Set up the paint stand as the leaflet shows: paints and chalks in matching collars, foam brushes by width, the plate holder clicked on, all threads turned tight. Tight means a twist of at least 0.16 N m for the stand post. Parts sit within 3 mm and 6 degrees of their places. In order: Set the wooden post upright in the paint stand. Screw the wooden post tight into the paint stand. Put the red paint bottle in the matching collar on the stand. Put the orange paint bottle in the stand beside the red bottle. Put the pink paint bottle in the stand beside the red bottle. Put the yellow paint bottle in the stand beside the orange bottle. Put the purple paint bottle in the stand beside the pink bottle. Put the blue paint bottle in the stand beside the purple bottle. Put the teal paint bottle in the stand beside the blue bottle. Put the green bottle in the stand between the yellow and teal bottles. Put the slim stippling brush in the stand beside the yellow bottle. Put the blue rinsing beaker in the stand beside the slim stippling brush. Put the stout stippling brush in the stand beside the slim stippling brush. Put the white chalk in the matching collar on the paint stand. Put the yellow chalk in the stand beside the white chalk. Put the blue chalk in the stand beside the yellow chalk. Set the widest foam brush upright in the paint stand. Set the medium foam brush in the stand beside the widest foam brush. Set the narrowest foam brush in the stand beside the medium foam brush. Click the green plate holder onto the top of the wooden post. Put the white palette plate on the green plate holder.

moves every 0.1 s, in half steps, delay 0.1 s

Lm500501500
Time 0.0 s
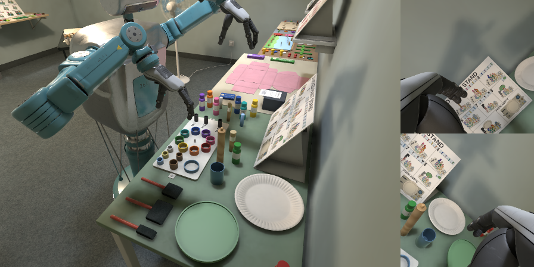C538 R478593399500600500588500453096t515488623i521606624m504606625e408573364 L531562458500600500412500547096t515512623i521394624m504394625e522537538

R500498500t500506501i500494501m500494500 L502498504t500494501i500506501m500506500
R501494501t500511501i500489501m500488500 L503496508t500489501i500511501m500512500
R510498504500496500500t500511501i500488501m500488500 L506500522500502500500t500489501i500512501m500512500
R521506507500490500500t500512500i500489500m500488500 L512512542500506500500t500488500i500512500m500512500
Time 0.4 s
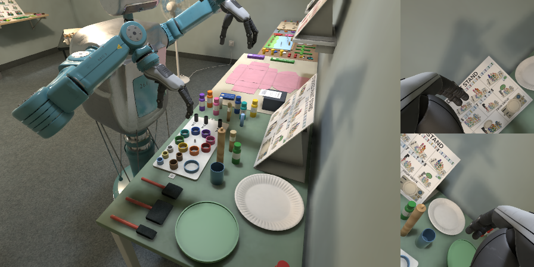C538 R479593399500600500588500453086t515496624i521596626m504598625e408573364 L531562459500600500412500547086t515504624i521404626m504403625e522537539

R533516512500486500500t500512500i500489500m500488500 L520524566500508500500t500488500i500511500m500512500
R544522517500482500500t500512500i500489500m500488500 L526534586500510500500t500488500i500511500m500512500
R548526519500480500500t500502500i500499500m500497500 L529538597500510500500t500488500i500511500m500512500
R550526517500480500500t501513499i500493499m500497499 L529540600501510501500t500494500i500503500m500501500e498548609
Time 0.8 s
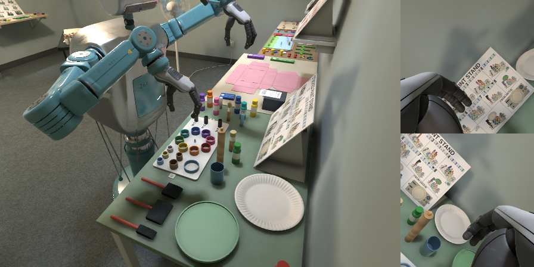C538 R488597403499600500594501466058t515510624i521583626m504583625e415576365 L537569477501600500415501553053t515488625i521420626m504420625e525546559

R550526517500480500500t500501500i500497500m500497500 L529540600501512501500t501480497i500512498m500506499e485544608
R548526519500480497500t500504500i500495500m500495500 L529540600501512501500t500499500i500502500m500503500
R548526519500478497500t500505500i500496500m500498500 L528540601500510500500t500493499i500507499m500506499
R548528519500478500500t501522496i500486498m500495499 L528540598500510500500t499506501i500497501m500500501
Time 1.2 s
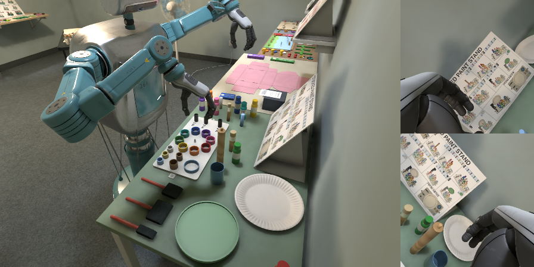C538 R498603406500600500598500481048t515516624i521578625m504579625e422580366 L543577499500600500420501560038t516479624i521426625m504424625e521556581

R550528517500480500500t499500500i500499500m500499500 L529540600501512501500m500499500
R550528517499480499500t499493501i500504501 L529540600501512501500
R548526519499480499500i500507501m500501501 L529538600500510500500i500499500
R548526519501480499500 L529538600500510500500t500501500
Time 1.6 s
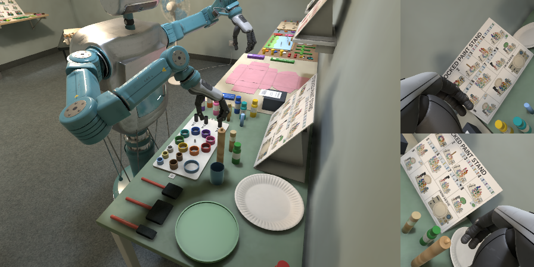C538 R508608410499600499600501494044t515518624i521576626m504578625e428582368 L549585517500600500425500566043t515482624i521424626m504424625e513565595

R546526516501480499500 L525534587501510501500
R537524513500484500500 L520528566501508501500
R523520508500490500500 L512516539
R510516504501494499500
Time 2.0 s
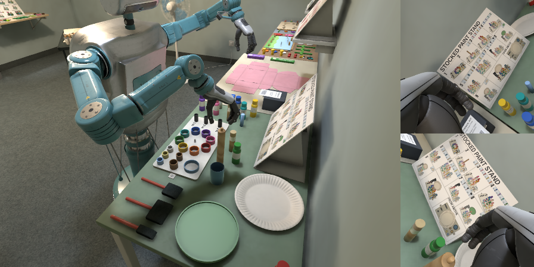C538 R517614413499600500600501508047t515516625i521578626m504578626e435586372 L554592535500600500429500571043t515482624i521424626m504423625e501572607

R503510500 L500500503
hold
hold
R499504501t501503500i500499500m500499500
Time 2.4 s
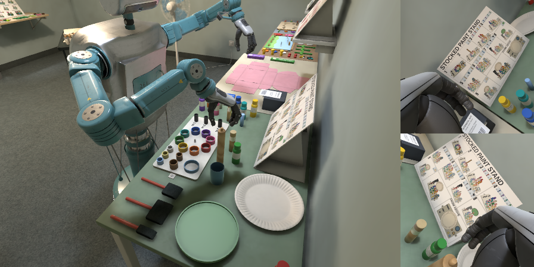C538 R517615413500600500600500509047t515516625i521578626m504578626e435587372 L554592535500600500429500571043t515482624i521424626m504423625e500572607

R497520500499500499500t501508500i500495500m500495500
R496536499m500495500
R499548499t500506500i500494500m500494500e490516499
R500550500t500505500i500494500m500494500
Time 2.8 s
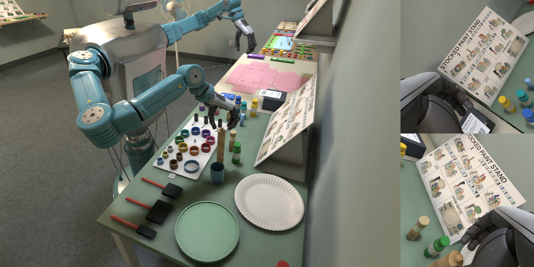C538 R517620413500600500600500509036t516523625i521573626m504574626e434589372 L554592535500600500429500570043t515482624i521424626m504423625e500572607

R500538500t499505500i500494500m500494500
R500526500t500505500i500494500m500494500
R500512500t500505500i500494500m500494500
Rt500501500i500494500m500494500
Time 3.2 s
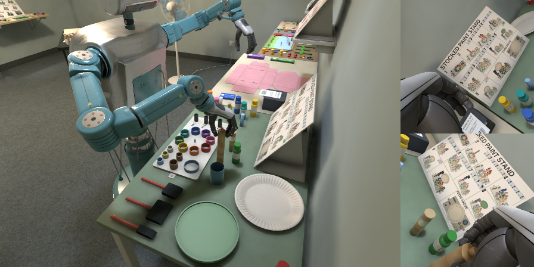C538 R517628413500600500600500509024t515528625i521566626m504566626e432592372 L554592535500600500429500570043t515482624i521424626m504423625e500572607

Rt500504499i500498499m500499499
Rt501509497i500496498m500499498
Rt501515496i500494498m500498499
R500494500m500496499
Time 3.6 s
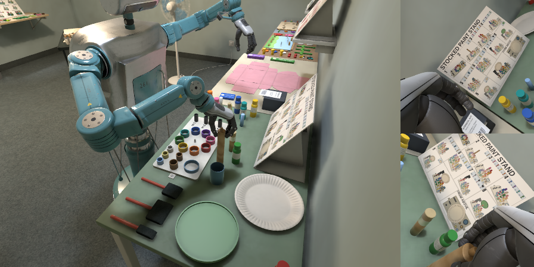C538 R517628413500600500600500509021t515529624i521565625m504566625e432592372 L554592535500600500429500570043t515482624i521424626m504423625e500572607

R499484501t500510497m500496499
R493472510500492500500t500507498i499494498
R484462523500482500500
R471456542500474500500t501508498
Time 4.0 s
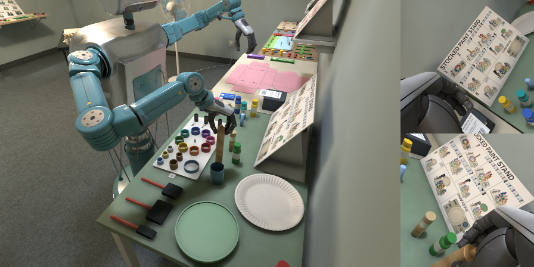C538 R515623415500600500599500515021t515529624i521563625m504566626e432590372 L554592535500600500429500570043t515482624i521424626m504423625e500572607

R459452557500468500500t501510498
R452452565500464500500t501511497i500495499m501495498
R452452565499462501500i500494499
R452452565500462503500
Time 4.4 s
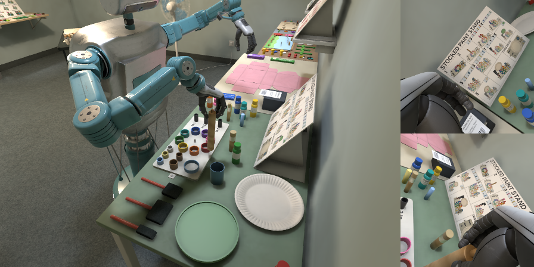C538 R507614427501600499593499536020t516530624i521564625m504566626e432587371 L554592535500600500429500570043t515482624i521424626m504423625e500572607

R453452566501462501500i499494498
R453454566501462501500e521474507
R453460563500462500500
R460498553500462500500
